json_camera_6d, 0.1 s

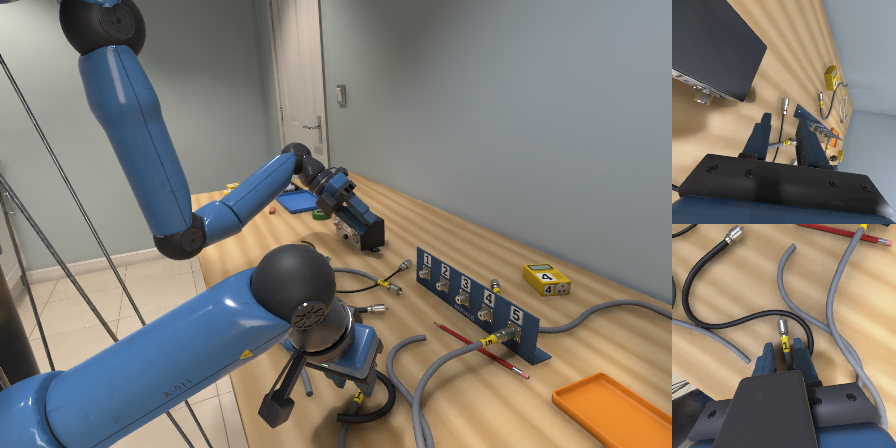R 24 200 519, 28 65 71, 89 11 -45, 27. L 68 -1 928, 72 68 -8, 40 -51 -76, 36. Base. Camera 1262, -5 -94 -34
{"right": {"position": [0.024, 0.200, 0.519], "rotation": [0.370, -0.753, 0.543, 0.887, 0.113, -0.448], "gripper": 0.027}, "left": {"position": [0.068, -0.001, 0.928], "rotation": [0.558, -0.519, 0.647, 0.404, -0.511, -0.759], "gripper": 0.036}, "base": [0.000, 0.000, 0.000]}

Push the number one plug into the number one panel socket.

{"right": {"position": [0.025, 0.217, 0.523], "rotation": [0.368, -0.753, 0.545, 0.887, 0.108, -0.450], "gripper": 0.025}, "left": {"position": [0.068, -0.001, 0.928], "rotation": [0.558, -0.519, 0.647, 0.404, -0.511, -0.759], "gripper": 0.036}, "base": [0.000, 0.000, 0.000]}
